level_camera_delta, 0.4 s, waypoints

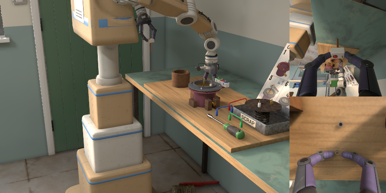R 317 570 1666, 0 100 0, -36 0 93, 18, tips 0 -18 130, 0 17 131. L 25 373 2022, 29 88 -39, 80 0 60, 31, tips 0 24 146, 0 -23 146. Base. Camera 591, 0 34 94, 100 1 0

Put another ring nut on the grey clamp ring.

R500500500500500500489t500506500i500495500 L500500500500500500485t500488496i500516494 B500500500
